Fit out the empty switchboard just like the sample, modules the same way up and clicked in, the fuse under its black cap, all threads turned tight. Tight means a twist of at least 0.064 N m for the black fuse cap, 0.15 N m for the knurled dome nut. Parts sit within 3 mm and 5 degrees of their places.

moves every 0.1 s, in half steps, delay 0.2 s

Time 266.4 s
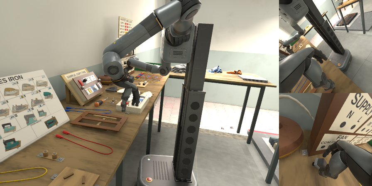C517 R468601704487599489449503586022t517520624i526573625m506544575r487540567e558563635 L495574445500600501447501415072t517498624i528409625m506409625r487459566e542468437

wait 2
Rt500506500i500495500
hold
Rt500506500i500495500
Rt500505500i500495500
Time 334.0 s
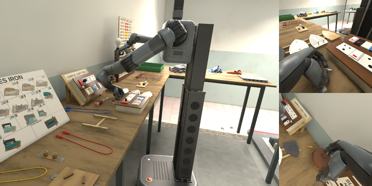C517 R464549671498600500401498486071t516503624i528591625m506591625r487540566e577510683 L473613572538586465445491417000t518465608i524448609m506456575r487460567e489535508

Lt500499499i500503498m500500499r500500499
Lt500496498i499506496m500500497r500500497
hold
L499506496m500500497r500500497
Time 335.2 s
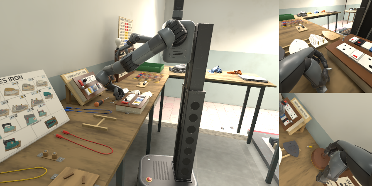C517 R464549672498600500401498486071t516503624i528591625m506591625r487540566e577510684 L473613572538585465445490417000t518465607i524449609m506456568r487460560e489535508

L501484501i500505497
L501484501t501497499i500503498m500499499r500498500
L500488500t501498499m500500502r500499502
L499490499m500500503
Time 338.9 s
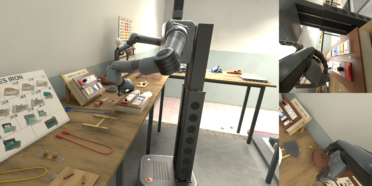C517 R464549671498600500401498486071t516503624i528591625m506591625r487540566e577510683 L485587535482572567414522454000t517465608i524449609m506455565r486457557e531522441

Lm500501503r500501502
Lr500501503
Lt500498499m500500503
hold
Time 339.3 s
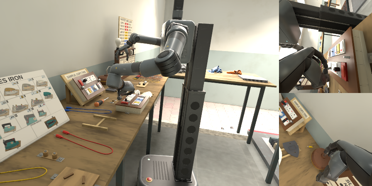C517 R464549671498600500401498486071t516503624i528591625m506591625r487540566e577510683 L485589535482570570413522455000t518465608i524449610m506456566r487458559e533524441

L500502500503500500500
L499504499506500503500
L499506499511498506500
L500508497514498509500
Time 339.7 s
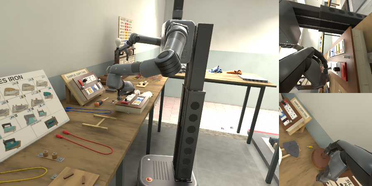C517 R464549671498600500401498486071t516503624i528591625m506591625r487540566e577510683 L485590535482569570413523455000t517465607i524449609m506456568r487459560e533524441

L500506497511498506500
L501504499507498505500
hold
L500500500501500501500
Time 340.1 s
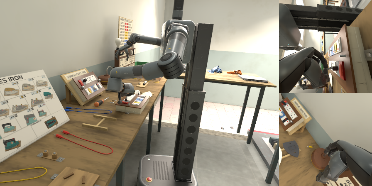C517 R464549671498600500401498486071t516503624i528591625m506591625r487540566e577510683 L485591535477561576413522456000t517465607i524449609m506456568r487459560e536526442

hold
hold
L499500501500500497500
hold
L499502501500502497500
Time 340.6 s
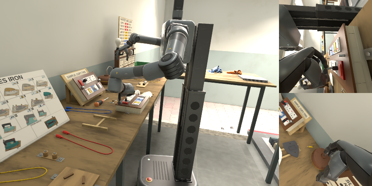C517 R464549671498600500401498486071t516503624i528591625m506591625r487540566e577510683 L485591535477560576413522456000t517465607i524449609m506456568r487459560e536526442

L499502501502502496500
hold
hold
hold
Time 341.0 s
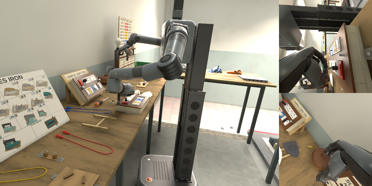C517 R463549671498600500401498486071t516503624i528591625m506591625r487540566e577510683 L485591535479560577413524457000t517465607i524449609m506456568r487459560e535527443

L500502500
hold
L500504500
L500504500501500501500
L500502500506500503500
L500502500507500505500
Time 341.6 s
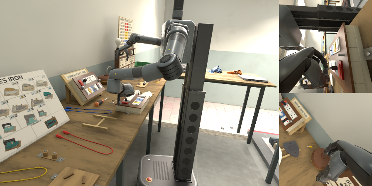C517 R464549671498600500401498486071t516503624i528591625m506591625r487540566e577510683 L485592535479560577413524457000t517465607i524449609m506456568r487459560e535528443

L501502499510500505500
L503502497515500508500
L503502494519500512500
L503502494523500514500e535532514
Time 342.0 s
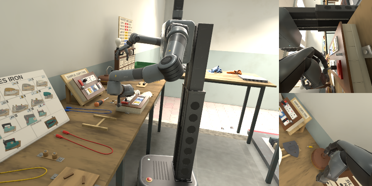C517 R464549671498600500401498486071t516503624i528591625m506591625r487540566e577510683 L485592535477555580412524458000t517465607i524449609m506456568r487459560e537529443

L503504494523500514500e539542521
L503506494518500511500e529534520
L503506497512500508500
L500504500507500505500e515520513
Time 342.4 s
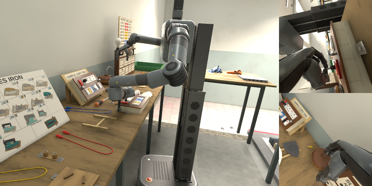C517 R464549671498600500401498486071t516503624i528591625m506591625r487540566e577510683 L485592534472539588410522462000t517465607i524449609m506456568r487459560e543536446

L500504500e515518513
hold
hold
hold
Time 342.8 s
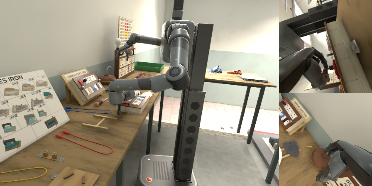C517 R463549671498600500401498486071t516503624i528591625m506591625r487540566e577510683 L485593534471532590409520463000t517465607i524449609m506456568r487459560e547540449

hold
Lt501499500i500502499
Lt500499500i500501500e505508506
Lt500501500i500499500
L500500500t500502500i500498500
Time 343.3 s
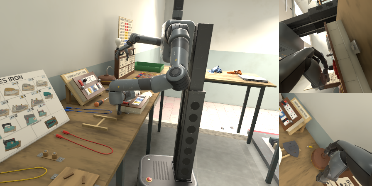C517 R463549671498600500401498486071t516503624i528591625m506591625r487540566e577510683 L485593534471533590409521463000t517465608i524449610m506456568r487459560e547540450

Lt500503500i500497500
Lt500506500i501492500m500500502r500500502
L500500500503500500500t500510500i501487500m500500504r500501504
Lt500507500i501489499m500500505r500501505
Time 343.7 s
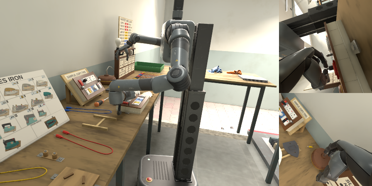C517 R464549671498600500401498486071t516503624i528591625m506591625r487540566e577510684 L485593534471533590409521463000t517467608i524447610m506456568r487459560e548541450

L500500500500500500500t500502500m500500504r500501504
Lm500500503
hold
Lr500500501e508508506
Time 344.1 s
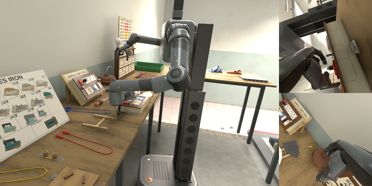C517 R464549671498600500401498486071t516503624i528591625m506591625r487540566e577510684 L485593534471532590409521464012t517474608i526435609m506456574r487460565e548542451

hold
hold
L501496499
L500490500
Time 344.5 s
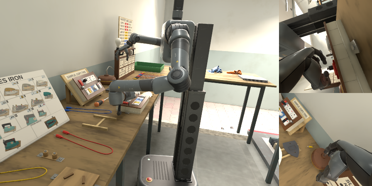C517 R464549671498600500401498486071t516503624i528591625m506591625r487540566e577510684 L485593534471532590409521464011t517473608i526435609m506456575r487460566e548543451

L500478500
L500464500
L501458499499500499500
L501460499496498498500
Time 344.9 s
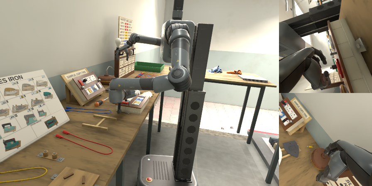C517 R463549671498600500401498486071t516503624i528591625m506591625r487540566e577510684 L485589534471532590409521464011t517473608i526435609m506456575r487460567e549542450

L500468497485498495500
L500478494469496490500
L502482493457494485500
L502486493447492481500
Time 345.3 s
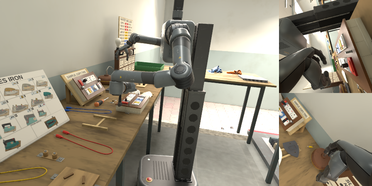C517 R464549671498600500401498486071t516503624i528591625m506591625r487540566e577510684 L485582533471541586410520460011t517473608i526435609m506456575r487460567e550537447

L500486492441492478500
L500486492440492473500
L499488493440490473500
L499488493440490473500
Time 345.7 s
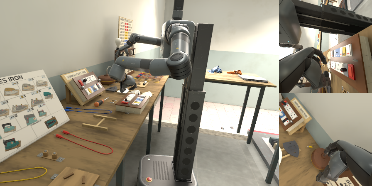C517 R464549671498600500401498486071t516503624i528591625m506591625r487540566e577510684 L486580530476576560415514448011t517473608i526435609m506456575r487460567e544525440

L500490494443492474500
L499492496447492475500
L499494496457492480500
L500494497472496485500
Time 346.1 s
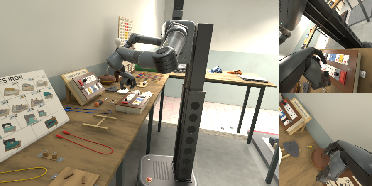C517 R464549671498600500401498486071t516503624i528591625m506591625r487540566e577510684 L487579528491598520421505439011t517473608i526435609m506456575r487460567e530521441

L500496497486498491500
L501500499494498497500
hold
L500500500500500500500
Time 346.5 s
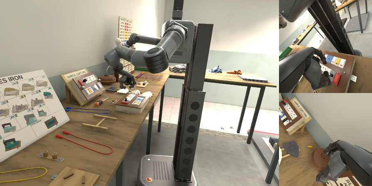C517 R463549671498600500401498486071t516503624i528591625m506591625r487540566e577510684 L487578526501600501423501436011t517473608i526435609m506456575r487460567e520522445

hold
R504504504500496500500t500504500i499494500m500495500 L496498493500498500500
R514508512500486500500t500509500 L490496477500492500500
R530518527500470500500m500495500 L478494447500482500500
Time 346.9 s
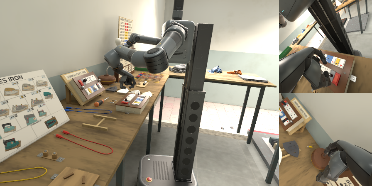C517 R464549671498600500401498485071t516503624i528591625m506591625r487540566e577510684 L487578526501600500424501435011t517473608i526434609m506456575r487460567e520522445

R551530543500452500500t500503500i500495500m500495500 L467492414500470500500e543448464
R567538552500436500500t500503500m500495500 L459490388500462500500e554432458
R580542557500426500500t500501500i500498500m500499500 L459486375500456500500e557428464
R587546556500422500500t501507499i500497500m500497499r500500498 L460486371500452500500e554426473
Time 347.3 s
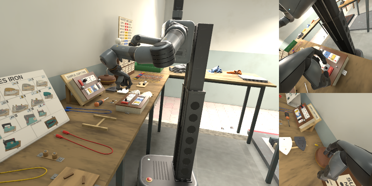C517 R472554679498600501409499458057t516510624i527583625m506584625r487540566e581512682 L481576511501600500436501423011t517473608i526434609m506456575r487460567e526515440

R593548553500420500500t500499500i500499500m500499500r500500501 L464486373500452500500e543428482
R597548549500420500500t500505500i500496500m500496500r500500499 L470486376500452500500e539428486
R602548543500420497500t500498500i500501500m500500501r500500501 L475486379500452500500
R605552537502420496500i500501500 L481486382499452499500
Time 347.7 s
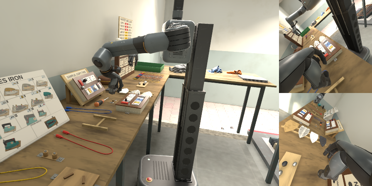C517 R491565691497600501448499415051t517513624i527581625m506582624r487540566e584515680 L472573483500600501468501405011t517473608i526434609m506456575r487460567e538499433

R606556533501422499500m500501500r500500501 L489486385499452499500
R595564527500432497500 L495486388500452500500
R576572517502448496500e501496499 L500486391500454500500
R551570511503466497500 L507486396499454499500
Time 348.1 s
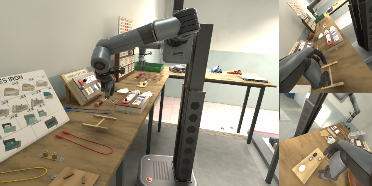C517 R514577699497600500504500400052t517513624i527581625m506581625r487540566e584515680 L469570457501600502505501400011t517473608i526434609m506456575r487460567e544484433

R524562505501482499500 L513486399499452499500
R507544502 L512488418497460500500e485448519
R501522501 L509490448499474501500e501478507
R500508500501500499500 L509494465500482500500e508494500
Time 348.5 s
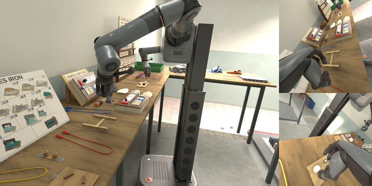C517 R523592701498600500526501404052t517512623i527581625m506581625r487540567e584516679 L471567434501600501540501409011t517473608i526434609m506456575r487460567e543470436

R500504500 L511498471501486499500e511500498
R500504500 L512498472500486500500e511500498
R500504500 L508496473500486500500e513498499
R500506500 L511496471499484499500e511500498
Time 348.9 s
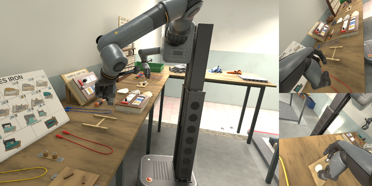C517 R523594701498600501526501404052t517512623i527581625m506581625r487540567e583518679 L473566426500600501553501415011t517473608i526434609m506456575r487460567e544467437

L513494464499480499500e516498499
L520492454500474500500e518498499
L522492453500474500500e520498501
L520496463500480500500e517500501
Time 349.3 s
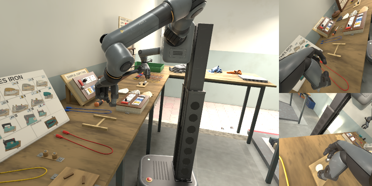C517 R523595701498600501526501404052t517512623i527581625m506581625r487540567e583518679 L475564419500600501565500424011t517473608i526434609m506456575r487460567e547466437

L512496478500488500500e511500500
L505498490500494500500
hold
hold
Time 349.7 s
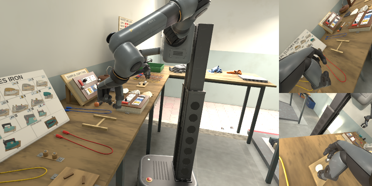C517 R523595701498600501526501404052t517512623i527581625m506581625r487540567e583518679 L479563412500600501574501433011t517473608i526434609m506456575r487460567e550466437

hold
R497504500t500504500i500496500m500496500
R493510498t500505500i500495500m500495500
R493522498t500505500m500495500
R496532498t500504500i500495500m500495500
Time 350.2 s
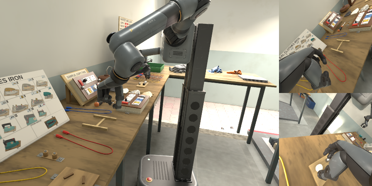C517 R523595701498600501526501404051t517513623i527581625m506581625r487540567e583518679 L479564412500600501574501433011t517473608i526434609m506456575r487460567e550466437

R499536499t500504500i500495500m500495500
R500536500i500495500m500495500
R500528500t500504500i500495500m500495500
R500516500t500504500i500495500m500495500
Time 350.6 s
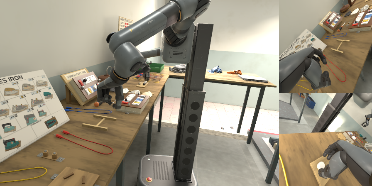C517 R522602701499600500526501404039t517518624i526574625m506574625r487540567e580522679 L479564412500600501574501433011t517473608i526434609m506456575r487460567e550466437

R500508500t500504500i500495500m500495500
Rt500504500i500495500m500495500
Rt500504500i500495500m500495500
Rt500504500i500495500m500495500
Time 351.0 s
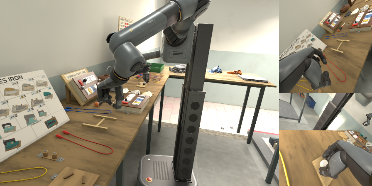C517 R522606701498600501526501404029t517523624i525568625m506568625r487540567e579524678 L479564412500600501574501433011t517473608i526434609m506456575r487460567e550466437

Rt500504500i500495500m500495500
Rt499500500i500495500m500500499
Rt500499500i500495500m500501500
Rt500506499i500499499m500497499
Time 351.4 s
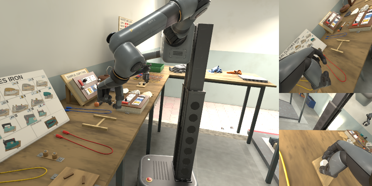C517 R522606701498600501526501404020t517526624i525563625m506563625r487540567e579524678 L479564412500600501574501433011t517473608i526434609m506456575r487460567e550466437

Rt501513497i500497498m500494498r500500498
R500498500m500494498r500500497
R500488500i500496499
R500474500t501511497i500495499m500494498r500500497
